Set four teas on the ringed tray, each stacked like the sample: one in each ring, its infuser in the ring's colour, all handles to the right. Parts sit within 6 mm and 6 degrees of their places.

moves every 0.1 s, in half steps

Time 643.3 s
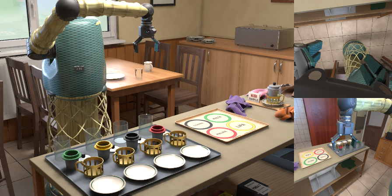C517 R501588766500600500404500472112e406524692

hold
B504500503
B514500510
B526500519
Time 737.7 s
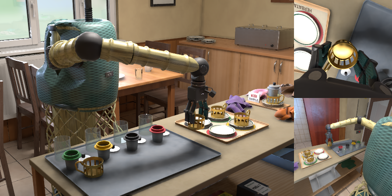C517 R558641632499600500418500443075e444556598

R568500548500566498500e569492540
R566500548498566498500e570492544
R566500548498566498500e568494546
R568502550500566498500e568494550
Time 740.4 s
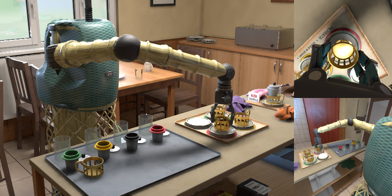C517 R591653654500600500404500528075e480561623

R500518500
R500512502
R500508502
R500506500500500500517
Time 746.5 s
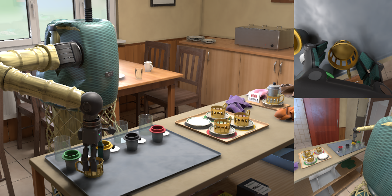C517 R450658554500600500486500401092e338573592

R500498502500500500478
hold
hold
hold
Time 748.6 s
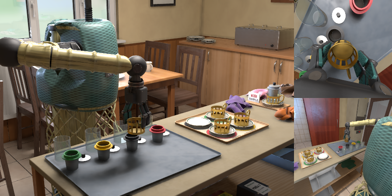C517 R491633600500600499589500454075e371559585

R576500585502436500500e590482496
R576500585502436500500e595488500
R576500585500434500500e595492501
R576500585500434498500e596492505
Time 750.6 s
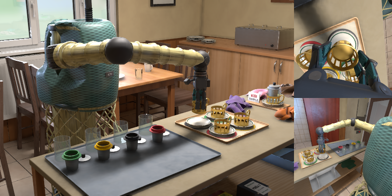C517 R567643685500600500496500600075e471563614

R502518502
R500508500
hold
hold
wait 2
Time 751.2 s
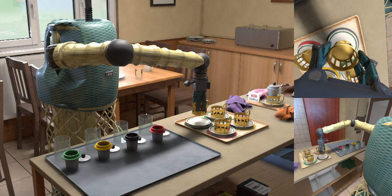C517 R568645685500600500496500600075e472565614

hold
R498500498
hold
hold
hold
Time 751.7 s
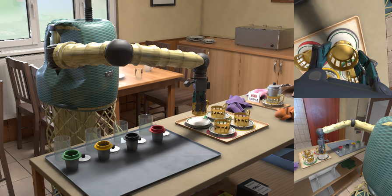C517 R567645684500600500496500600075e472565614

R498514500
R498530498
R498538498500498500500
R500536498e504522499
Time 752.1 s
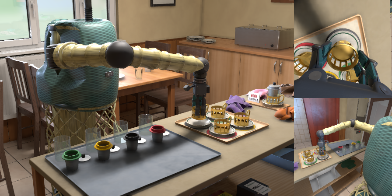C517 R567651684500600500495500600075e472567614

R498530500e504524499
R498524500
R500518500
R500514500
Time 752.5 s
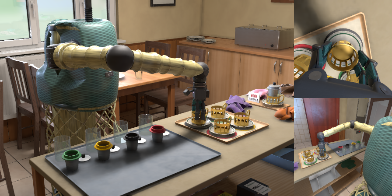C517 R567657684500600500495500600075e473571614

R500510502
R500506502500500500517
hold
hold
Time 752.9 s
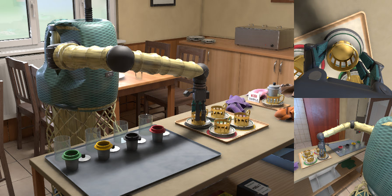C517 R567658684500600500495500600092e473571614

hold
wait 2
R500488500
R498476500
R493464497498502500500e491482495
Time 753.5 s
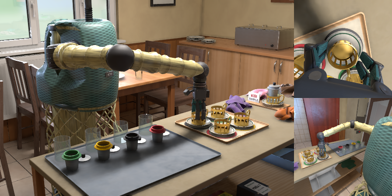C517 R567655684500600500495500600092e473569614

R485458492498508500500e482478489
R467464485500530500500e471474480
R454474479500550500500e459474472
R455484481500562500500e462480474
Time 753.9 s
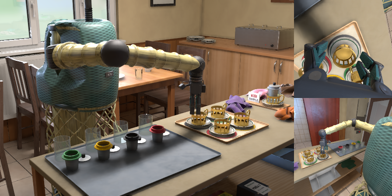C517 R560648681500600500516500599092e467564610

R463488483500566500500e468484479
R467494485500564502500e473484484
R469494484500564502494e474480486
R467492485500566500500e474482486
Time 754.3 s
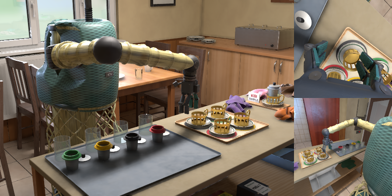C517 R554647678500600500555500583092e460561606

R468490487500566500500e471482484
R468494487500564500500e474482488
R469496484500564500500e472484486
R467494485500566502500e472486486
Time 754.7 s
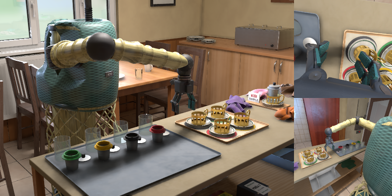C517 R546645674501600500591499542086e454557603

R468494487500566502500e472482488
R468494487500566500500e470486486
R468494487500564500500e470484488
R467494485500564500500e470482488
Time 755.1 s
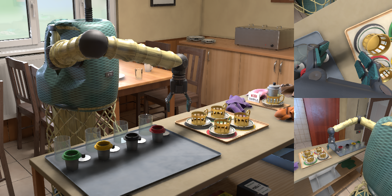C517 R539644671501600500600499493086e447553600

R467494485500566500500e472482492
R469494484500566502500e470482490
R469496484500564502500e470484490
R468496487500564500500e470484490
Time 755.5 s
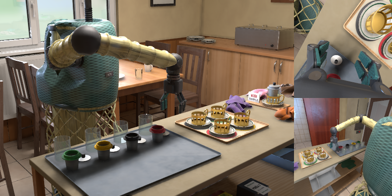C517 R532643668500600500585500447086e440549598

R468494487500566500500e468484491
R468494487500566500500e469484493
R467496485500566502500e469484493
R467496485500564502500e469484493
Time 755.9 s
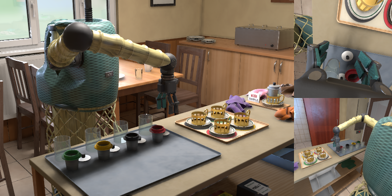C517 R524642665500600500549500413086e433546596

R467494485498564500500e469484493
R468496487498566500500e469486493
R468496487500566500500e469486495
R467496485500564502500e467484495
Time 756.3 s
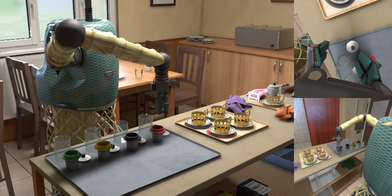C517 R517641662501600500502500400086e426543595

R467496485500564502500e467484495
R468496487500566500500e467486495
R467496485500566500500e463488494
R465498483500564500500e461488494
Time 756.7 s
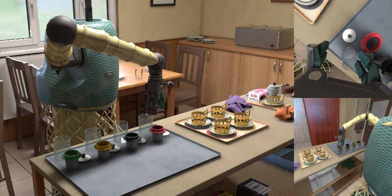C517 R510640658500600500454500411086e418540593

R461498484500562500500e457488495
R457500482500552500500e455490495
R457504482500538502500e456500491
R470508486500522502500
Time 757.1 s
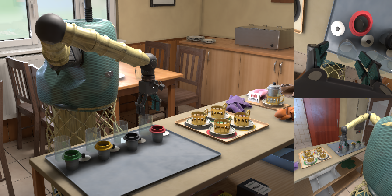C517 R501640655500600500424500435086e408538592

R487508494
R496504499
R500502500498500500500
R500500502
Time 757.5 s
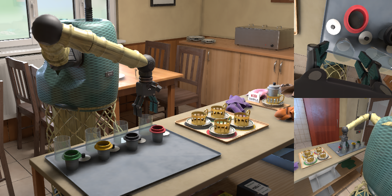C517 R499642653500600500422500438086e407538591

hold
R500502500
R498512498
R495522497
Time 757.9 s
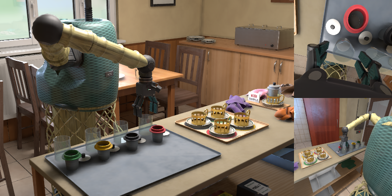C517 R499642653500600500422500438086e407539591

R498526498
R498522500e503516495
R500516502
R500512500
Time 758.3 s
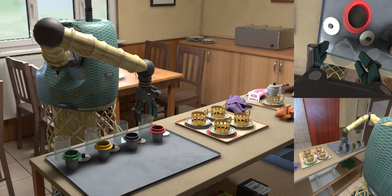C517 R499648653500600500422500438086e408542591

R500508500
R500506502
hold
hold
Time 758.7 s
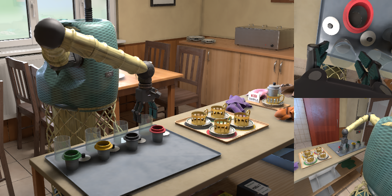C517 R499649653500600500422500438086e409542591

R500498500500500500475
hold
hold
hold
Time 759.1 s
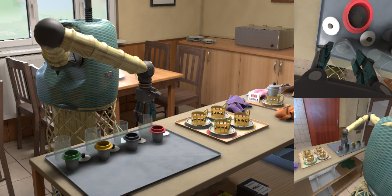C517 R499649653500600500422500438065e408542591

hold
hold
R500492502
R502478502
R510450502e491480505
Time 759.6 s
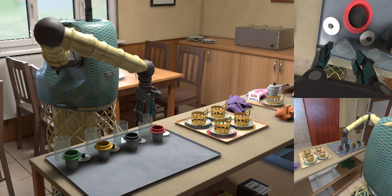C517 R499647653500600500422500438065e408541591

R521428505e496470511
R546416511e519460519
R575416517e549458527
R602430521e578466533
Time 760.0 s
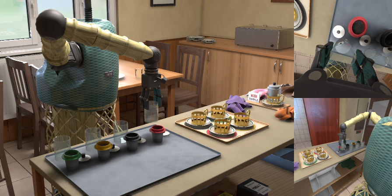C517 R508630655500600500422500438065e412533595

R615454525e595478536
R622474528e605492538
R624484527e605500540
R626492527e606506544
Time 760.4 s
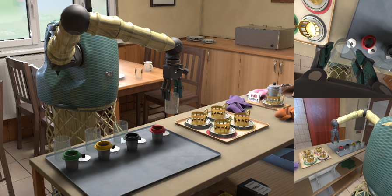C517 R534623660499600500422499438065e434530603

R626496529e604512547
R628496529e603516551
R626498527e600518555
R626498527e596522560
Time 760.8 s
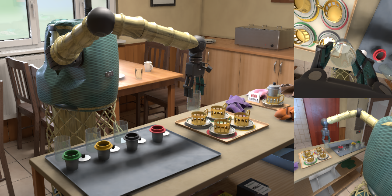C517 R561622666499600500422499438065e457534614

R626498527e595526564
R626496527e594530571
R626498527e592534575
R626500527e592538583
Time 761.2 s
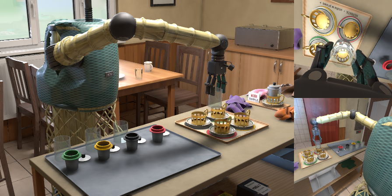C517 R588621672499600500422499438065e479541629

R625502525e589544590
R619510524e586550596
R609516522e577556595
R581524516
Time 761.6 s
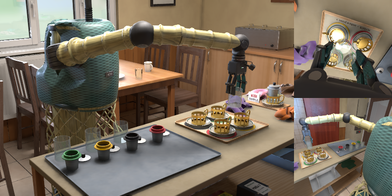C517 R613622677499600501422499438065e498552650

R554526510
R527522502
R510516498
hold
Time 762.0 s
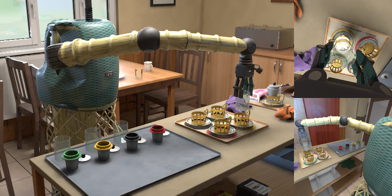C517 R621627679500600500422500438065e503558658

hold
hold
R500512500
R500524498
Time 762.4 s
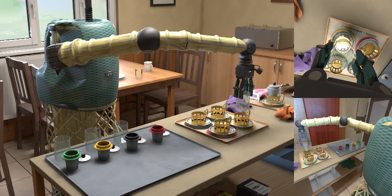C517 R621628679500600500422500438065e503558658

R500530498
R502528498
R500538500
R500546502e501530494
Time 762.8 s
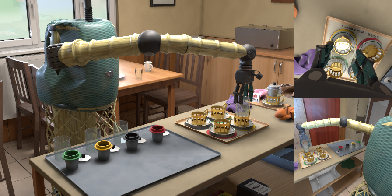C517 R621635678500600500422500438065e504561658

R500546502e503530495
R500536500
R498528500
R498522500
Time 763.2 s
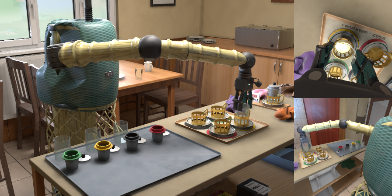C517 R621644679500600500422500438065e505567657

R500516500
R500508500
R500504500
hold
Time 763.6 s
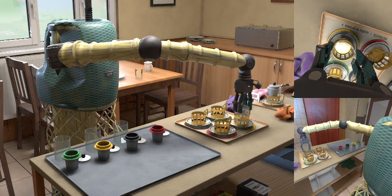C517 R621646679500600500422500438065e505567657

hold
R500500500
hold
hold
hold
R500498500
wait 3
R500500500500500500521
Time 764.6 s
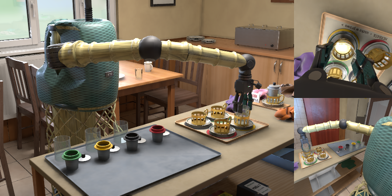C517 R622646679500600500422500438065e505567657

R500502500
R498504500
hold
hold
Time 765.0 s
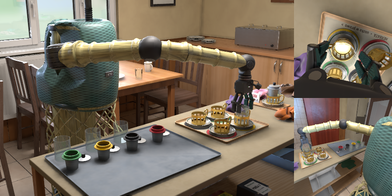C517 R621647678500600500422500438086e505568657

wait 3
R500490502
R498478500
R483466495
R462460488
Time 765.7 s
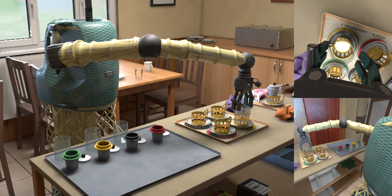C517 R621644679500600500422500438086e504564656

R430466478e448448423
R404476468e426446400
R387486461e417446397
R378492460e412450402
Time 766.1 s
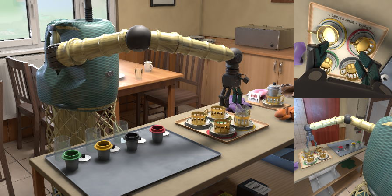C517 R601637672501600499422500438086e489552637

R377496462e409458409
R377500462e408464417
R378502460e408468425
R378500460e406472429
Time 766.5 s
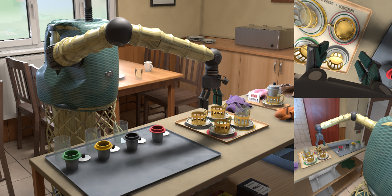C517 R575637664501600499422500438086e469543619

R377500462e403476434
R378500460e402478440
R377502460e398484443
R378500460e395484447
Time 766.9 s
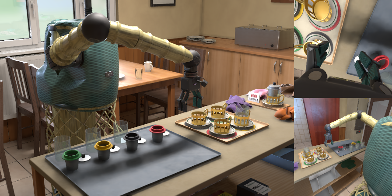C517 R549637656501600499422501438086e447538606

R377502460e391488452
R379500462e388492457
R378502460e384496459
R378500460e381498464
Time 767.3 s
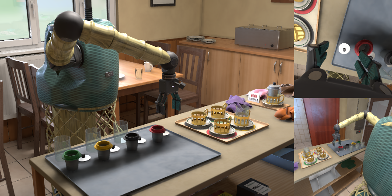C517 R523637648501600500422501438086e423536596

R378502460e378504468
R379502462e372510473
R379502462e367516478
R379502462e364520485
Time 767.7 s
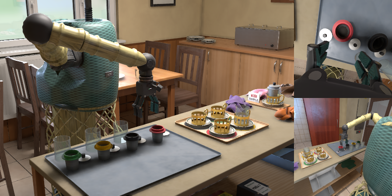C517 R497638639501600500422501438086e395538590

R383508463e367526490
R394510468e378532497
R419512476500500502500e405530500
R445514484e436524502
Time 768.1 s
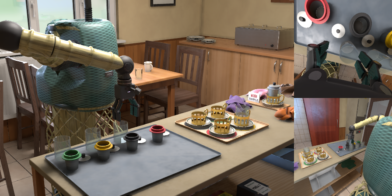C517 R474639633501600500422501438086e368545589

R470512490e468516501
R487510496
R496506499
hold
